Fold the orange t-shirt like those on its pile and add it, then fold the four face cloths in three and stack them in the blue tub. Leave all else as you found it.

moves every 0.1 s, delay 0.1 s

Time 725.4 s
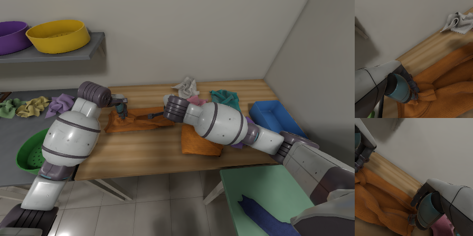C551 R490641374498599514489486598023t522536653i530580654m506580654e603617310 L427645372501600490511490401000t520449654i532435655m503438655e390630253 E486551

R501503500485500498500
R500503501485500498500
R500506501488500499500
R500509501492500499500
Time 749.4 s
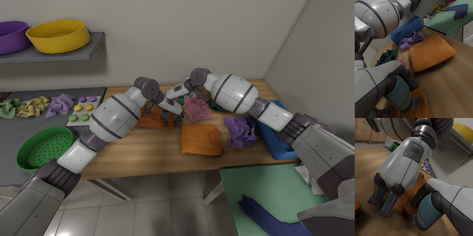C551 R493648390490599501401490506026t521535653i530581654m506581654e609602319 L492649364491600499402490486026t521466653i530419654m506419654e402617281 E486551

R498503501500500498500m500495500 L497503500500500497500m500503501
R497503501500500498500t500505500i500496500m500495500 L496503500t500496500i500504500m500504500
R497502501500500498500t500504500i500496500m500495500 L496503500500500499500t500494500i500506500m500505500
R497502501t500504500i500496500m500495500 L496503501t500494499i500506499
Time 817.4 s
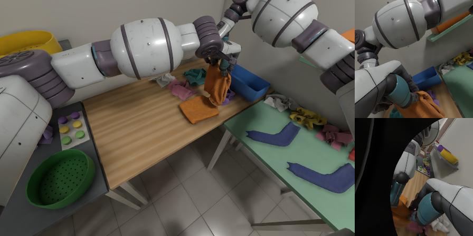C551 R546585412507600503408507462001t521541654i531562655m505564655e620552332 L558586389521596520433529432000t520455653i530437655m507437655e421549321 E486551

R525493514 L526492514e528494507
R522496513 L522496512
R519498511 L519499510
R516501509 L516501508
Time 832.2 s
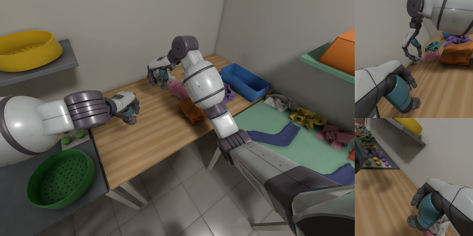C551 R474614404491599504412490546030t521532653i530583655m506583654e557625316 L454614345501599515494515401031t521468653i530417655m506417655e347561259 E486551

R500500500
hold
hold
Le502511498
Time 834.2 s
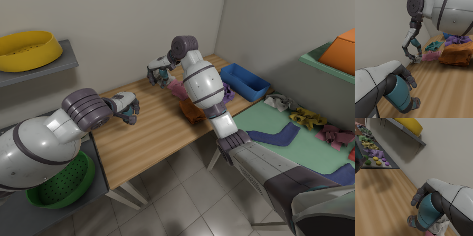C551 R474614404491599504412490546030t521532653i530583655m506583654e557625316 L454614345501599515494515401031t521468653i530417655m506417655e364608249 E486551

Le523530495
Le517521496
hold
L500500500
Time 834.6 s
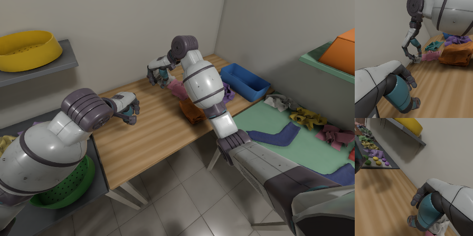C551 R474614404491599505412490546030t521532653i530583655m506583654e557625316 L454614345501599515494515401031t521468653i530417655m506417655e371616247 E486551

hold
hold
hold
R500496500e503496502 L500497500e504502500
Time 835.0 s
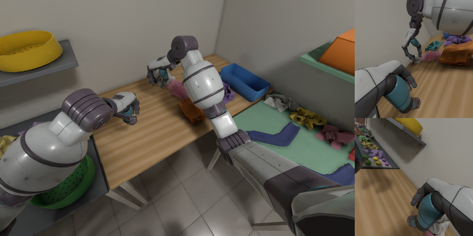C551 R474614404491599505412490546030t521532653i530583655m506583654e557625316 L454614345501599515494515401031t521468653i530417655m506417655e371616247 E486551

R500486501501500500500e511484505 L500488501e512503498
R500475501e517470506 L500478501501500500500e518497496
R500468501e517461505 L500470501e518490495
R501470500501500500500e516461503 L501471499501500501500e518487495
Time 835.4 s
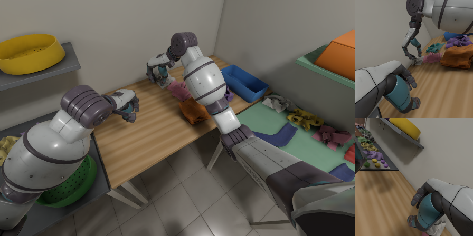C551 R473611408491599506412489546030t521532653i530583655m506583654e561620321 L453612348501599516494516401031t521468653i530417655m506417655e376622249 E486551

R500476499e515464500 L501475499e517487493
R500487499499500500500e513468496 L500485499499500500500e516488489
R500498499498500500500e511473493 L500496499e515491484
R501507499498500500500e508487494 L500505499499500500500e512499487
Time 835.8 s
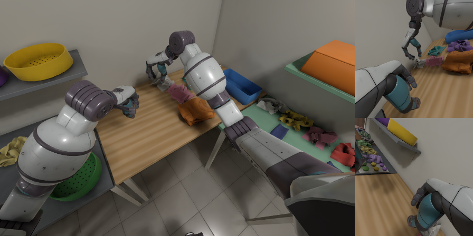C551 R472615414491599506412490546030t521532653i530583655m506583654e565617327 L451616355501599516494516401031t521468653i530417655m506417655e381628252 E486551

R500508499 L500506499499500500500e506504495
Le502504501
hold
hold
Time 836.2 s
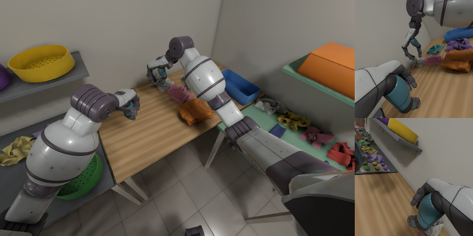C551 R471618415491600505412490546030t521532653i530583655m506583654e566618327 L451618355501599515494515401031t521468653i530417655m506417655e383630250 E486551

B501499501
B504495503
B510489505
B516482508
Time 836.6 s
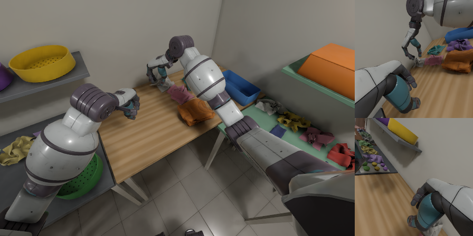C551 R472618415491600505412490546030t521532653i530583655m506583654e566618328 L451618356501599515494515401031t521468653i530417655m506417655e383630252 E486551

R502502503 B522476512
B526471515
B529468516
B530466517
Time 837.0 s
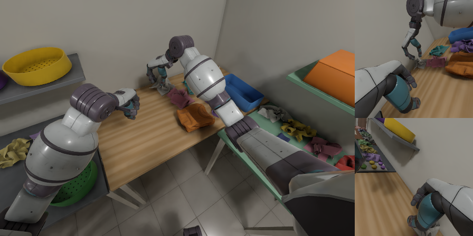C551 R471618415491600505412490546030t521532653i530583655m506583654e566618327 L451618355501599515494515401031t521468653i530417655m506417655e383630251 E486551

B531465517
B532465518
B531466517
L500500501 B528469516
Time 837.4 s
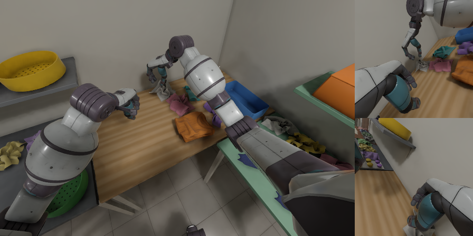C551 R471618414491600505412490546030t521532653i530583655m506583654e566618327 L451618355501599515494515401031t521468653i530417655m506417655e382630250 E486551

B525473514
B521477512
B515483509
B509489505
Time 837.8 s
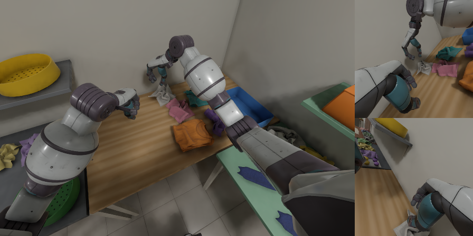C551 R471618414491600504412490546030t521532653i530583655m506583654e565618326 L451618355501599515494515401031t521468653i530417655m506417655e382629250 E486551

B504495502
hold
hold
hold
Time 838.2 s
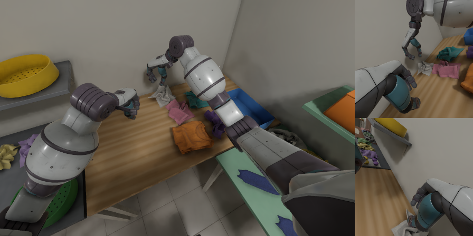C551 R471618415491600505412490546030t521532653i530583655m506583654e566618327 L451618355501599515494515401031t521468653i530417655m506417655e383630251 E486551

hold
hold
hold
hold
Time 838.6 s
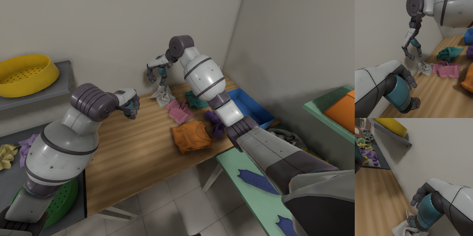C551 R471618414491600504412490546030t521532653i530583655m506583654e566618327 L451618355501599515494515401031t521468653i530417655m506417655e383630251 E486551

hold
E505500
E518500
E531500
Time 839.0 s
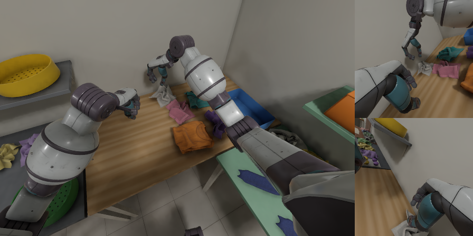C551 R475618415491600505413490548030t521532653i530583655m506583654e568618326 L454618356501599515492515401031t521468653i530417655m506417655e383630253 E487551

E530500
hold
hold
hold
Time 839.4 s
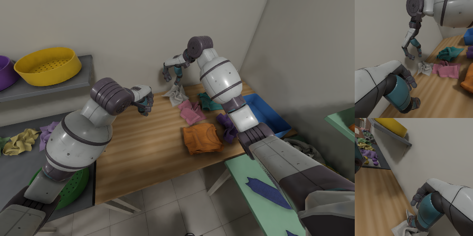C551 R494618417492600506418490556030t521532653i530583655m506583654e577618318 L466618360503599515482515403031t521468653i530417655m506417655e386630265 E493551

hold
hold
hold
R501500500 L501501501
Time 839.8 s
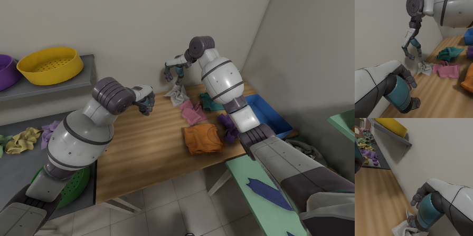C551 R494618417492600506418490557030t521532653i530583655m506583654e577618318 L467618360503599515482515403031t521468653i530417655m506417655e386630265 E493551

R506500501500502500500 L504503509
R512500503500503500500 L507507518499500500500
R517500504500504500500 L509509525
R520500505500505500500 L511511528498500501500
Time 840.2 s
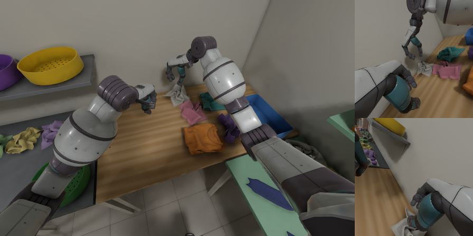C551 R499618418492600506420490560030t521532653i530583655m506583654e579618317 L469620367503599514482514403031t521468653i530417655m506417655e390630269 E493551

R522500504500506500500 L513513531
R524500504500506500500 L514514534499501500500
R528500504500507500500 L515518537498501500500
R532500505500508500500 L516519541498500501500
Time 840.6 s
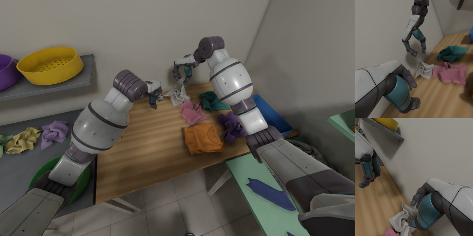C551 R509618420493600507426490567030t521532653i530583655m506583654e585619315 L475627381502599510481510402031t521468653i530417655m506417655e398629278 E493551

R535501505500509500500 L518523543498500501500
R537501504500510500500 L520525544498500501500
R537500502500511500500 L519526543498501500500
R537500502500511500500 L519527540498501500500
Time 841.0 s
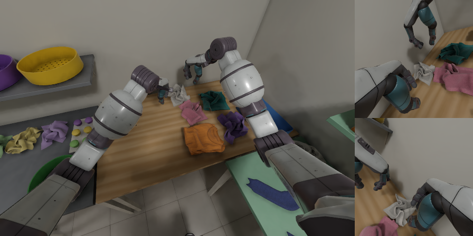C551 R524618421493599508437490577030t521532653i530583655m506583654e593620310 L482637399501600505480505402031t521468653i530417655m506417655e409627289 E493551

R536499501500510500500 L518528536498500501500
R535500500500510499500 L517527532498500501500e523493518
R532502499500510499500 L515526528e520493515
R528502498500509500500 L513525524499500500500
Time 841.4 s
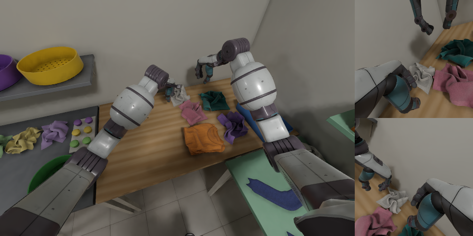C551 R539619421495600508449490585030t521532653i530583655m506583654e600621306 L490649413500600501480501402031t521468653i530417655m506417655e420624297 E493551

R525502498500508500500 L511522519499500500500
R522503498500507500500 L509520516499500500500
R519504497500506499500 L507518513
R516503497500505499500 L506515510500500500500
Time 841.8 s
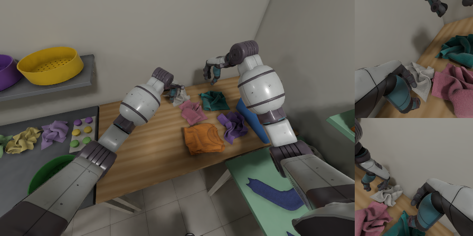C551 R549620421496599509458490590030t521532653i530583655m506583654e604622302 L494657420500600499480499402031t521468653i530417655m506417655e427622301 E493551

R513503497500504500500 L505514507499500501500
R511502498500504500500 L504511506
R507502499 L503507503
L501503501
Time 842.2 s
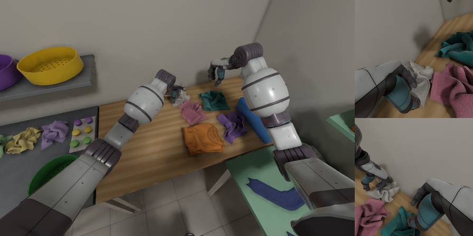C551 R553621420496599509463490592030t521532653i530583655m506583654e606622299 L496662423499600497480497402031t521468653i530417655m506417655e430621303 E493551

hold
hold
hold
L500502500
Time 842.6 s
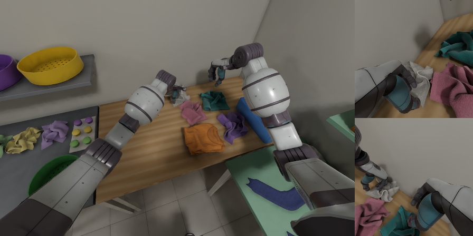C551 R553621420496600509463490592030t521532653i530583655m506583654e607622299 L496662423499600498480498402031t521468653i530417655m506417655e430621303 E493551

L500505501
L500509501
L500511501
L500513501
